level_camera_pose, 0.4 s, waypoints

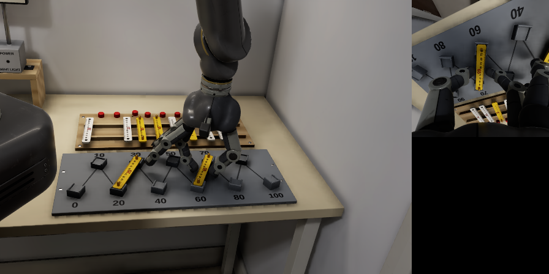R 45 492 726, -3 100 1, -98 -3 22, 23, tips 0 -24 176, 30 110 168, 0 21 178, -30 116 165. Camera 520, 5 50 86, 100 -10 0
R511623431497600501402497522023t500500500i500500500m500500500r500500500

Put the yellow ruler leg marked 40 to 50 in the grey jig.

R507614438497600501402497517025t500499500i500513490m500502500r500509492
